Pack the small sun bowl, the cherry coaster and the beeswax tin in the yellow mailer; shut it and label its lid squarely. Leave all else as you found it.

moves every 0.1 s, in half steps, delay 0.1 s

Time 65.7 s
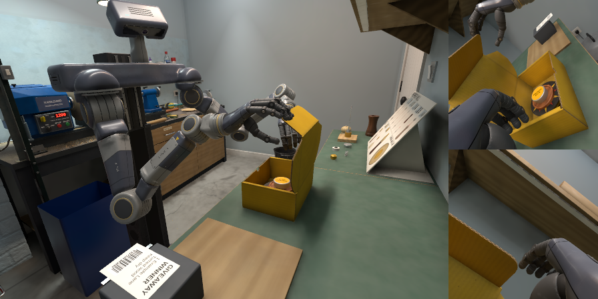C519 R531531381580545461540411480055t515512624i521581625m504581626r488583622l472584609e425587395 L557564450510594469524528593047t515485624i521423626m504423625r487424622l472422610e516567530

R492526418513484524500 L559480542482468505500r500498500
R526538423515484522500 L556480531482468502500
R552544431515484519500 L553480512482468502500
R562546441510486518500 L549480495482468505500
R564542453510488515500 L543482475482470505500
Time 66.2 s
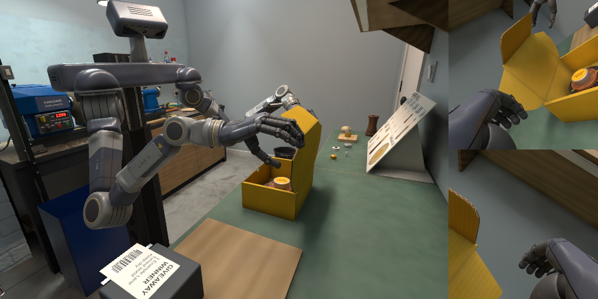C519 R533540359573565479561424477055t515512624i521581625m504581626r488583622l472584609e419577376 L574558459518588456494545589056t515489624i521418625m504419625r487418622l472415609e512570533

R559536470510490512500 L540482461480468503500
R544520498 L537482452482468502500
R526506519501498501500 L536480451482468502500
R509500520 L536480454480468503500
L536482451480468503500e504502473
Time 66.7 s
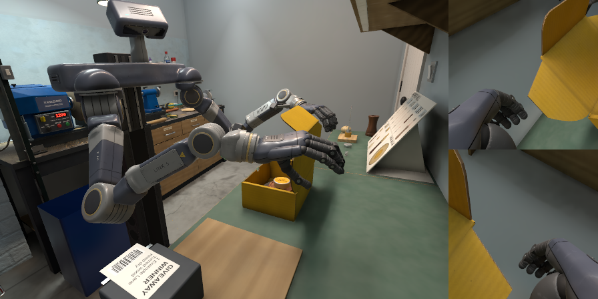C519 R546548353568573489570432477055t515512624i521581625m504581626r488583622l472584609e426569370 L586553449527581449469558576056t515489624i521418625m504418625r487418622l472415609e512572526

L533484448482468502500
L526484450484472502500
L507490455490482502500
L491494463
R499498501 L488496480499498499500
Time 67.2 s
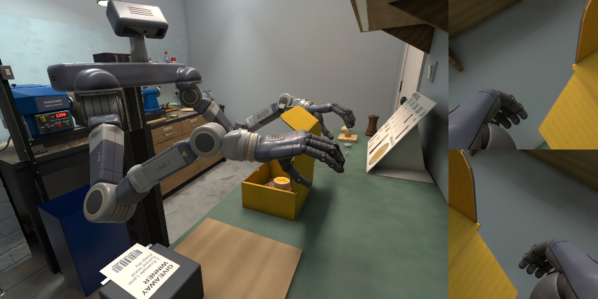C519 R546548355568573489570432477055t515512624i521581625m504581626r488583622l472584609e427569370 L595549436539574445449567554056t515489624i521418625m504418625r487418622l472415609e513573518

hold
hold
hold
hold
R503498511e506496497 L493498490
R509498522 L485498481
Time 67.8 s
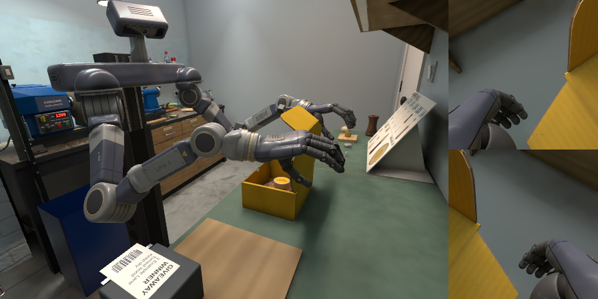C519 R547548355568573489570432477055t515512624i521581625m504581626r488583622l472584609e427569370 L594548432541573445448568552056t515489624i521418625m504418625r487418622l472415609e513573516

R505498521 L484498485
R498500514 L486500498
R493500513 L484498502t501499500
R490498516 L483498500
R486498520t502500500 L476498502
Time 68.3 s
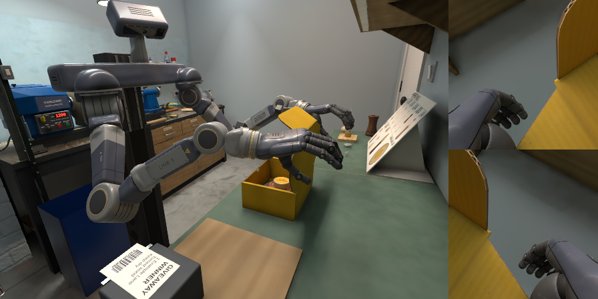C519 R547548359568573489570432477055t513512624i521581625m504581626r488583622l472584609e428570371 L591548430541573445448568552055t513489624i521418625m504418625r487418622l472415609e512575515

R482500524 L469498506
R478500529t504501500 L466500506t504499500
R477500530500502503500t505501501 L465500505501500501500t505499500
R481504532506498511500t506501501 L463504504507502510500t506499500
R484508534512494520500 L462508499512506520500
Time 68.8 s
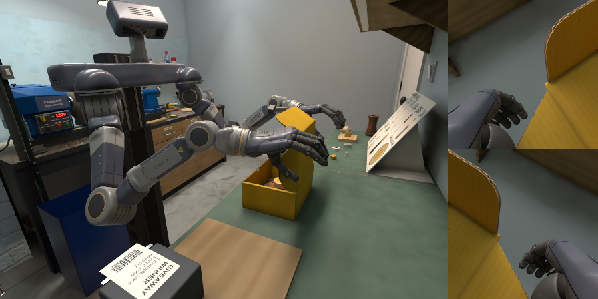C519 R542548363567573489570432478055t512511624i521581625m504581626r488583622l472584609e425573373 L584548432540573445448568553055t512488624i521418625m504418625r487418622l472415609e508578516

R488508538515492522500t505501500 L462508491513510524500t505499501
R494508544519488521500t504501500 L460508484512512525500
R500506541523484516500 L463506481505516527500
R505506535526480514500 L468506481499520530500
R506506525527478512500t501501500 L478504482496520530500t501500500
